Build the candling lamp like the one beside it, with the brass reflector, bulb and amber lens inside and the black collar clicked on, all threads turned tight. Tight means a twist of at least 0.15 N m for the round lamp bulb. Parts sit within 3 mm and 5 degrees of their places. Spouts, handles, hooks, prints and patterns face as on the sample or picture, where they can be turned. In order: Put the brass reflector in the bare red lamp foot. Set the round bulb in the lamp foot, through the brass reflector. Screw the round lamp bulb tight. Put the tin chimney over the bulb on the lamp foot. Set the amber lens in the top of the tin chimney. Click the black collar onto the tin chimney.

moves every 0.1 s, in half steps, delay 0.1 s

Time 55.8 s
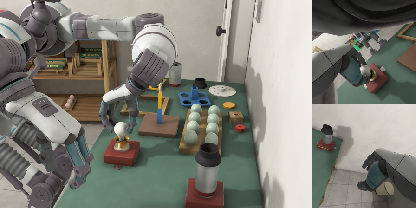C526 R457608389500600500586500450055t521520653i530596655m506596655e323583407 L474636483500600499589500454036t521473653i531415655m506418655e497582576

L502500500502494500500t500501500
L502502500502488498500i500499500m500499500
L500502500500472498500t501501500e511500523
Re500502500 L500500500500454500500t501503500i500498500m500498500
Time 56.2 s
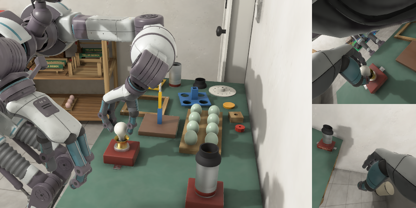C526 R457608389500600500586500450055t521520653i530596655m506596655e323583407 L475636483500600500589500454040t521475653i531413655m506416655e496583575

L502500500500430500500t501506500i500493500m500492500
L502498500498410500500t500505500i499493499m500490499e530496587
Re498498500 L502502502498398502500t500501500i499496499m500493499e530486609
L502498502496394503500t500498500m500498500
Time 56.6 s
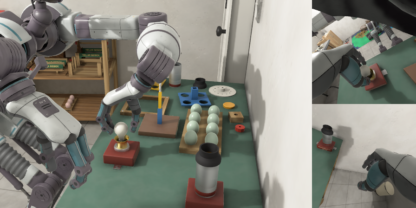C526 R457607389500600500586500450055t521520653i530596655m506596655e323584407 L475636483501600501599499489049t521479653i531409655m506410655e501582586

L500494500496394501500t500497500i500501500e518462609
Re500500500 L498498500496398503500e509440598
L500496500496404503500
L500494500496412501500e484394559
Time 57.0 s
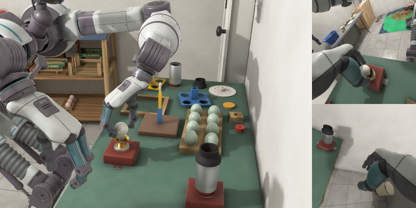C526 R457608389500600500587500450055t521520653i530596655m506596655e323584407 L475637483501600502576498565051t521478653i530407654m506406655e504573607

L498500500496422501500
L498496498496432501500e461374513
L498498498496440501500e446364491
L498498498498444500500
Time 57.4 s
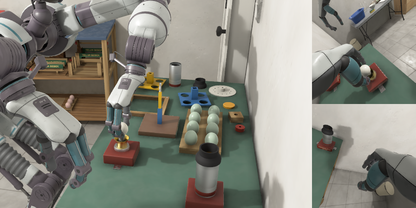C526 R457607389500600500586500450055t521520653i530596655m506596655e323583407 L475636483500600501529499596050t521477653i530407654m506406655e499551614

L498500500498448500500e415354451
L498498500498452500500e408366442
L498498502500456500500e423402452
L500500502500458500500e460456471
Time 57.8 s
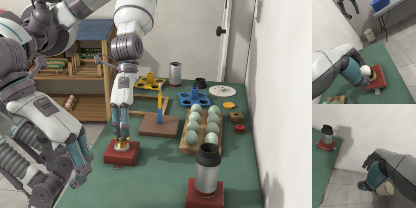C526 R457607389500600500586500450055t521520653i530596655m506596655e323583407 L475636482500600500491500600050t521477653i530407654m506406655e483522605

L502500500500454500500e501504494
L502500500500440500500e537546507
L500500500500426498500e540556495
L500498498500416498500
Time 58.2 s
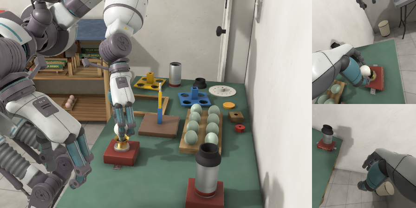C526 R457607389500600500586500450055t521520653i530596655m506596655e323583407 L475636483499600501458499591050t521477653i530407654m506406655e482521603

L498500498500410498500
L496500497500406498500e505534431
L498502498502406500500e538590436
L500504502502406502500t500498500i500501500m500503500e552630437
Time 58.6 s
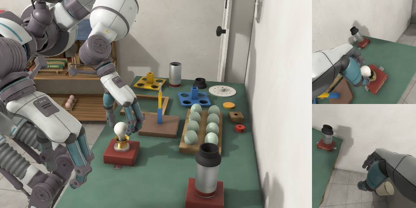C526 R456607389500600500586500450055t521520653i530596655m506596655e323583407 L475636482500600499413500549050t521477653i530407654m506406655e483526593

L503504504502404500500t500496500i500504501m500505500e545646429
L498504502502406500500t500496500m500505500e525624426
L496502501504426499500t500501500i500504500m500505500e512598440
L496502501504450499500i500506500m500505500
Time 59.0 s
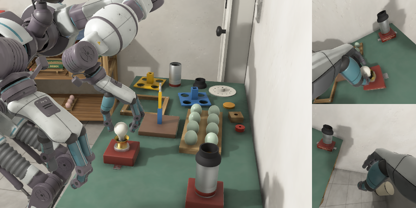C526 R457608389500600500586500450055t521520653i530596655m506596655e323583407 L476636483500600498401499484045t521476653i530410655m506411655e492553581

L498502502504474501500i500506500m500505500
Li500502500m500506500e499510490
Li500499500m500506500
Lt500496500i500504499m500501499
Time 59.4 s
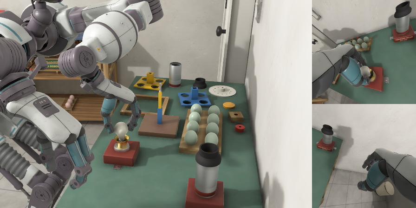C526 R457608389500600500586500450055t521520653i530596655m506596655e323583407 L475636483500600500408500462041t521477653i530415655m506416655e492560575

Lt501488498i500510498m500503498
L498502498500504500500t502480496i499515496m500505497
L498502500500512500500t502477495i499518495m501508497
L498502500500528500500
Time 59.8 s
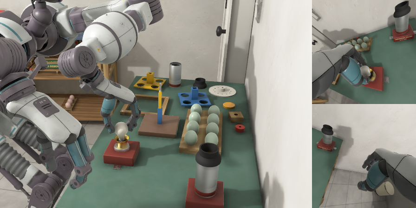C526 R457608389500600500586500450055t521520653i530596655m506596655e323583407 L475636483500600500407500464037t521474653i530415655m505418654e493561575

L498502500500548500500t502477495i500519495m501509497
L500500498500572500500t501480496i500517496m500508498e528518563
L500500500500592500500t502478495i499518495e538534586
L500502500500602500500
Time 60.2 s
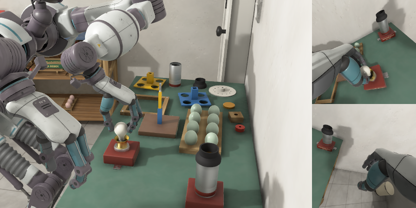C526 R457608389500600500586500450055t521520653i530596655m506596655e323583407 L475636483500600501400500502036t521474653i531416655m506418654e496561583

L500500500498604500500e532522609
L498500500498602502500t502477495
L500500502498600502500e521526600
L500500502498592502500
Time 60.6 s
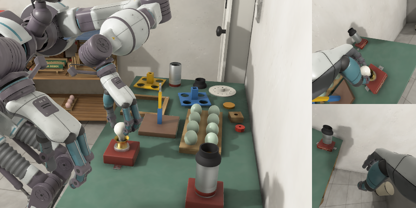C526 R457607389500600500586500450055t521520653i530596655m506596655e323583407 L475636482501600501426500568036t522474653i530416655m505418655e502566603

L500500502498582502500
L500500502498576502500e509528553
L498500502498574502500t497477495i500519495
L498500502498572502500
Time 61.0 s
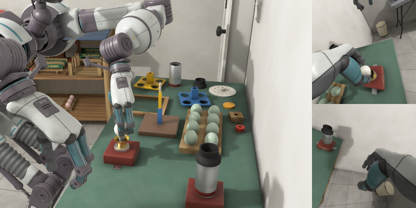C526 R457608389500600500586500450055t521520653i530596655m506596655e323583407 L475636482501600501469499595036t526473653i529415655m505420654e505571616

L500502502498572502500t491478495
L502502502500574502500
L504502503500576502500t488479494
L504504501500576502500t487480494m502508497e502564471
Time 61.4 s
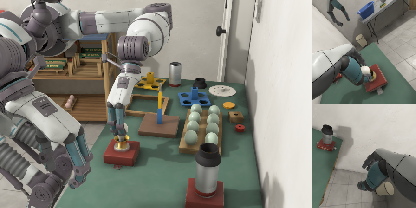C526 R456607389500600500586500450055t521520653i530596655m506596655e323583407 L474636482501600500518500598034t530472653i530416655m505418655e506580618

L506504501500572502500
L506504501500548502500t485480495
L508506501500522500500
Lt483480494m501509497
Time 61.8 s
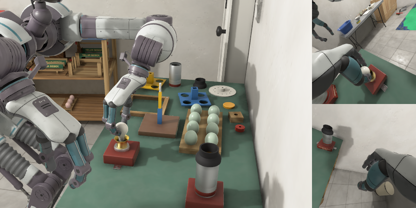C526 R457607389500600500586500450055t521520653i530596655m506596655e323583407 L473636483500600499560501580033t530471653i530417655m506418655e506590613

hold
Lt489485496i500513496m501507497
Lt497495499i500504499m500502499
Lt502499500i499500500m500499500
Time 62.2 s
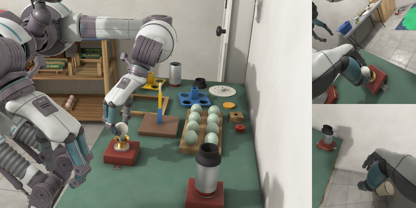C526 R456607389500600500586500450055t521520653i530596655m506596655e323583407 L474636483500600499560500580035t528472653i530417655m506417655e506591612

Lt502500500i499500500
Lt501500500i499500500
Lt500501500i500501500m500499500
Lt500503500i500499500m500497500
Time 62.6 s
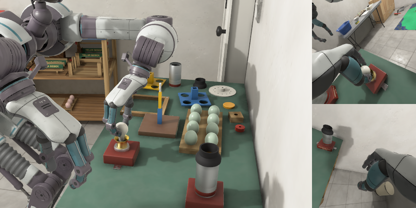C526 R457608389500600500586500450055t521520653i530596655m506596655e323583407 L474636483500600499561500579038t531473653i529413655m506416655e506591612

Lt497507500i500494499m500491500
Lt494508500i500491499m500490500
Lt493504500i500491499m500493500
Lt495500500i500497500
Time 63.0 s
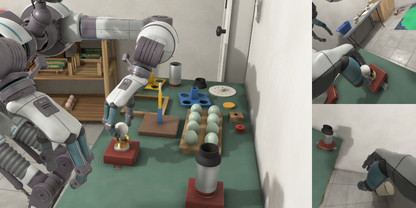C526 R457608389500600500586500450055t521520653i530596655m506596655e323583407 L475636483500600500561500579051t528479653i529408655m506408655e506591612

Lt497498500i500501500
Lt498498500
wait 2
L500484500t500504500i500497500m500497499
L500464500t500507500i500493500m500493499e500476498
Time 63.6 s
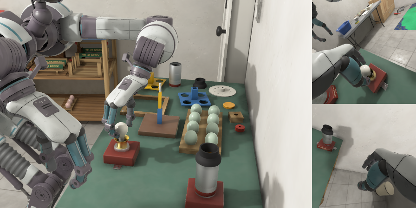C526 R457608389500600500586500450055t521520653i530596655m506596655e323583407 L475636483500600500561500579053t522479653i529405655m506405655e506591612

L501438504t500508500i500492500m500492500e500464498
L502424512500498500500e499456508
L506422533500494500500e500458530
L512428559500488502500e500460559
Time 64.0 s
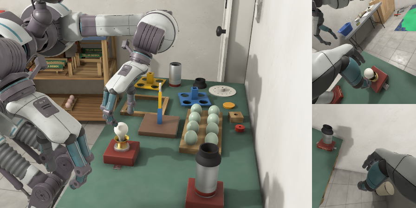C526 R457608389500600500586500450055t521520653i530596655m506596655e323583407 L475626484500600500561500579068t522486653i530398655m505397655e506585613

L517444586500482502500t500501500e498466593
L522456602500476500500e493466614
L524472608500472500500e488478623
L527480609500468502500e480484628
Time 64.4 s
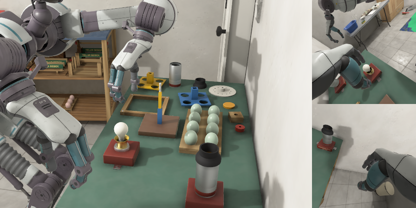C526 R457607389500600500587500450055t521520653i530596655m506596655e323583407 L479612502501600499549500587070t522487653i530397655m505397655e505577630

L530490609502466502500e473484631
L532492609502468500500e466484625
L533498611502468500500e460494624
L533502611500468502500e453500621
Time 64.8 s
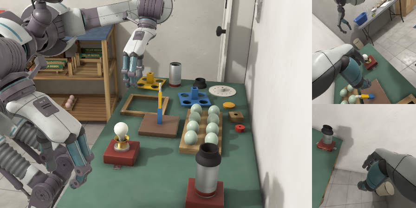C526 R457607389500600500586500450055t521520653i530596655m506596655e323583407 L484610522501600499530500595070t521487653i530397655m505397655e500574657

L536502608500468500500e447500618
L536508608502468500500e444506610
L538506606502466500500e439506605
L538510606502466502500e435510601
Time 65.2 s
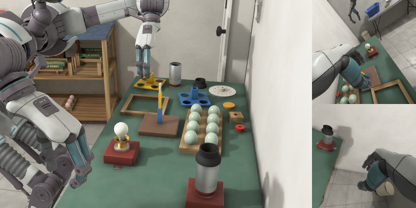C526 R457607389500600500586500450055t521520653i530596655m506596655e323583407 L492611547500600500504500600070t522487653i530397655m505397655e489574682

L540510608500468500500e430510596
L540510608500468500500e427512590
L540512608502468500500e426512582
L540512606502468500500
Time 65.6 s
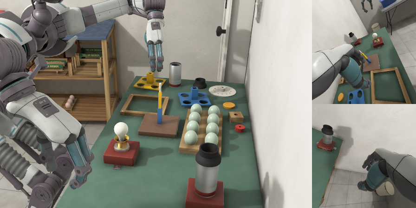C526 R457608389500600500587500450055t521520653i530596655m506596655e323583407 L500613569500600499480501598070t522487653i530397655m505397655e475577702

L542514605502468500500
L542516605502466500500
L542516605502466500500e425514560
L542516605502468500500e426510552
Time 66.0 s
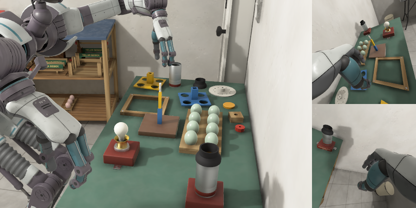C526 R457608389500600500586500450055t521520653i530596655m506596655e323583407 L509616591500600500457500590070t521487653i530397655m505397655e459581717

L542514603500468500500e427512546
L540518604500468500500
L540522604502470500500
L540526604502476500500
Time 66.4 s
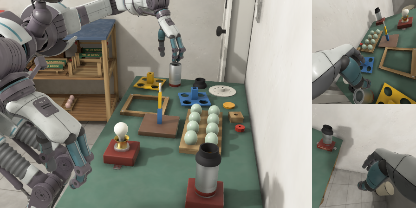C526 R457608389500600500586500450055t521520653i530596655m506596655e323583407 L517620612500600499438500578070t522487653i530397655m505397655e444584727

L537528594502484500500
L531532579502490500500
L521530552
L510526527502498498500
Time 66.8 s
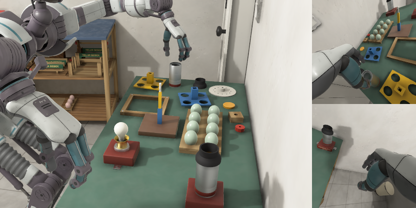C526 R457607389500600500586500450055t521520653i530596655m506596655e323583407 L523625629499600500430500572070t521487653i530397655m505397655e433588733

L503516510
L500508502
L500504498
hold
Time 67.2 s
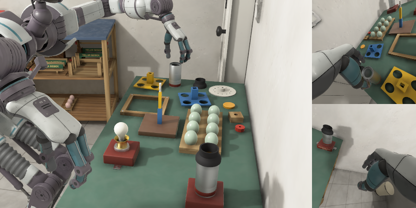C526 R457608389500600500586500450055t521520653i530596655m506596655e323583407 L525629633500600500429500571070t521487653i530397655m505397655e430589734

hold
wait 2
L497512496
L497528494
L497544496
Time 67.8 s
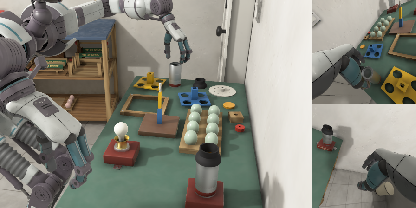C526 R457608389500600500586500450055t521520653i530596655m506596655e323583407 L525630632500600500429500571070t521487653i530397655m505397655e430589734

L500552498
L498556500
L500550500t500498500i500502500m500502500
L500540500t500494500i500505500m500505500
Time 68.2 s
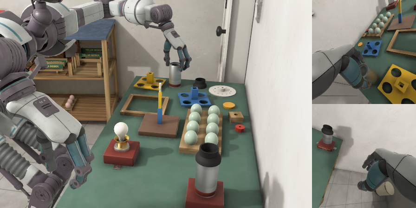C526 R457608389500600500586500450055t521520653i530596655m506596655e323583407 L524640632500600500429500571070t521487653i530397655m505397655e430590734

L500526500m500505500
L500512500t500495500i500505500m500505500
Lt500496500i500505500m500505500
Lt500496500i500505500m500505500
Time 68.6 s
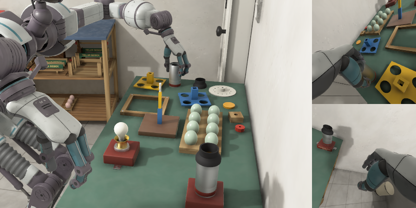C526 R457608389500600500586500450055t521520653i530596655m506596655e323583407 L524646632500600500429500571060t522482653i529402655m506402655e430592734

Lt500501500i500505500m500505500
Li500505500m500501500
Lt500494499i500503499m500502499
Lt501486498i500504499m500502499
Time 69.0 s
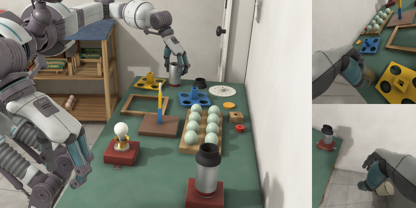C526 R457608389500600500586500450055t521520653i530596655m506596655e323583407 L524646632500600500429500571055t522482653i529408655m506406655e430592734

Lt501481498i500507499m500505499
Li500509499
Li500511499m501508499
Li500511498m501508498
Lt500484497
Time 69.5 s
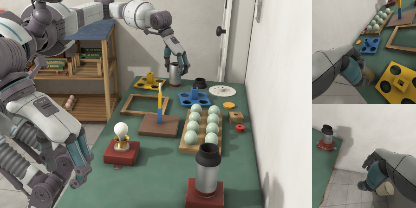C526 R457608389500600500586500450055t521520653i530596655m506596655e323583407 L524646632500600500429500571051t522478653i530408655m505406655e430591734

hold
L500492500
L500482498
L497460494e504488499
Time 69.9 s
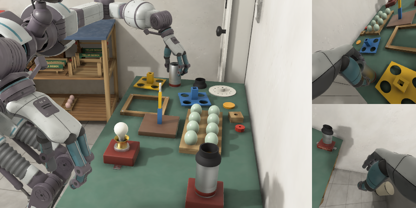C526 R457608389500600500586500450055t521520653i530596655m506596655e323583407 L524645632500600500429500571051t522479653i530409654m506407655e430591734

L494442487e510482497
L487424465500502500500
L480420442500504502500
L472424423500506502500
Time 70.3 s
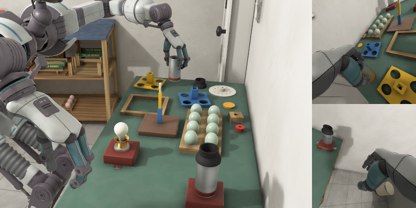C526 R457608389500600500586500450055t521520653i530596655m506596655e323583407 L524637630500600500429500571051t522479653i530409654m506407654e431589733

L468436411500508500500
L463448402500510500500e563476470
L463454400500510500500e568474463
L460462396498510500500t502483498e569472455
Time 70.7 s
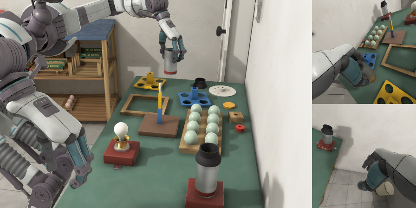C526 R457607389500600500586500450055t521520653i530596655m506596655e323583407 L517621611500600500434500575051t521479653i530409654m506407654e443585728

L460468396498510500500e570476452
L460472394498510500500e572470446
L460476394500510500500
L458478395500510500500
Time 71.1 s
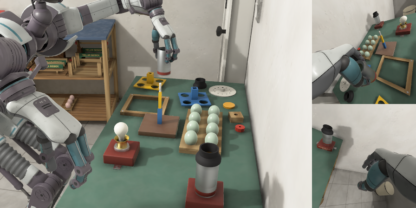C526 R457608389500600500586500450055t521520653i530596655m506596655e323583407 L510615593500600500438500579051t522479653i530409654m506407654e458579718

L458480393500510500500e575470428
L458484393498510500500e571468424
L460484392498510500500e569466414
L460488392498510500500e567474412
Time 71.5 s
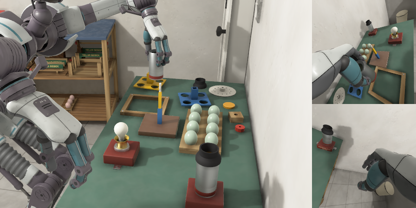C526 R457607389500600500586500450055t521520653i530596655m506596655e323583407 L500610568500600501445500583051t522479653i530409654m506407654e473572703

L460488392498510500500e564474405
L460488392500510500500e561474399
L462488392500510500500e555470398
L461492390498510500500e548472393
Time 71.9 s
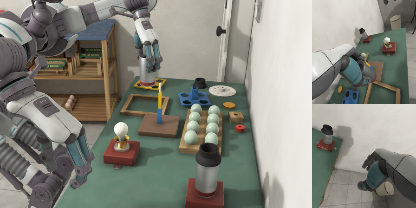C526 R457607389500600500586500450055t521520653i530596655m506596655e323583407 L492608546500600501451500587051t522479653i530409654m506407654e487566683

L463490390498510500500e544478391
L464492392498510500500e538480388
L466492392498510500500e531480385
L465494390498510500500e525480386
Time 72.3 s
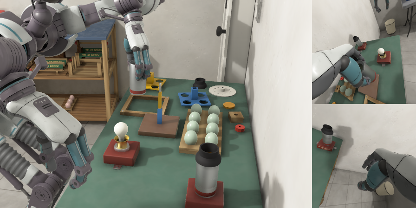C526 R457608389500600500586500450055t521520653i530596655m506596655e323583407 L485607526500600501456499590051t522479653i530409654m506407654e496561660

L467496389498510498500e521488384
L469498389498508498500e515490383
L472502391498508500500e509492388
L475508402
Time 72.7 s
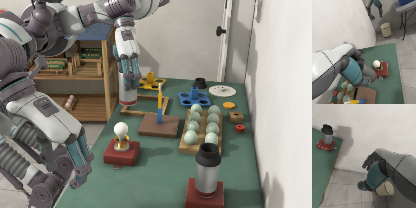C526 R457608389500600500586500450055t521520653i530596655m506596655e323583407 L477606500500600500463500593051t522479653i530409654m506407654e501558635

L481514418
L489518447498502498500
L496518472
L501514492
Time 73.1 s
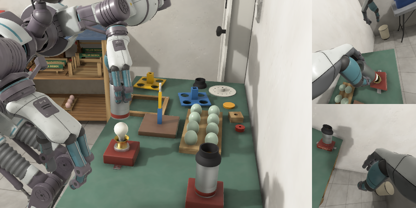C526 R457608389500600500586500450055t521520653i530596655m506596655e323583407 L473608483500600501466499594051t522479653i530409654m506407654e502558617

L500508500
hold
hold
L500500500t500482497
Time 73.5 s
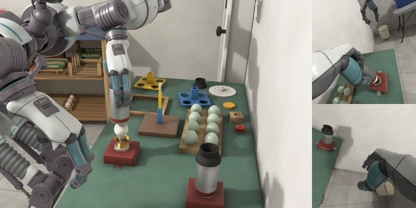C526 R457608389500600500586500450055t521520653i530596655m506596655e323583407 L473610482500600500466500594051t522479653i530409654m506407654e502559616

hold
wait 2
L501512504
L503528506e503510504
L503546504e504518499
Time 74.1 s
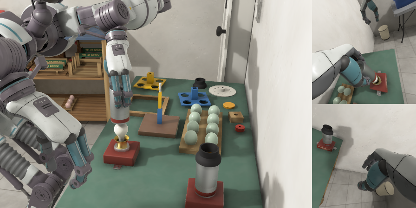C526 R457608389500600500586500450055t521520653i530596655m506596655e323583407 L473611482500600500466500594051t522479653i530409654m506407654e502560617

L502554502e506524501
L500558500e506526497
L500552500e506526497
L498542500
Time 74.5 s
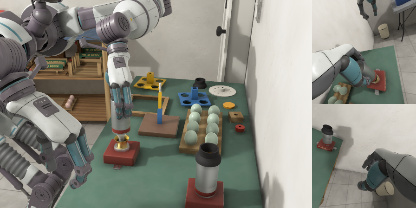C526 R457608389500600500586500450055t521520653i530596655m506596655e323583407 L474622483500600500466500594051t522479653i530409654m506407654e503564617

L500532500
L500530502
L500528500
L500528500
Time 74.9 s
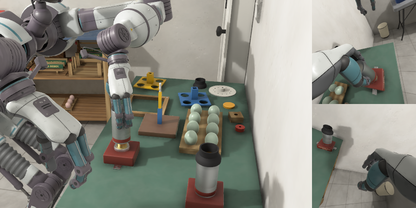C526 R457608389500600500586500450055t521520653i530596655m506596655e323583407 L473630483500600500466500594051t522479653i530409654m506407654e504569616

L500528500
L500528500
L500524500e502508498
hold
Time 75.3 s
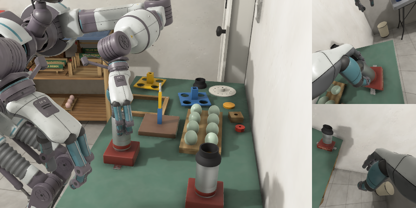C526 R457608389500600500586500450055t521520653i530596655m506596655e323583407 L474636483500600500466500594051t522479653i530409654m506407654e505573616

hold
L500502502
hold
Lt500487498i499507499m500505499
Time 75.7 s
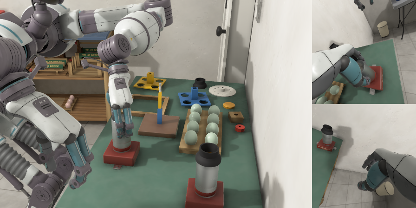C526 R457607389500600500586500450055t521520653i530596655m506596655e323584407 L473637483500600500466500594051t522478653i530408654m506407654e505573616

Lt500496500i500503500m500502500
Lt500501500i500499500m500499500
hold
L500500500t500501500
L500500500t500501500i500499500m500499500
Lt500503500i500498500m500497500
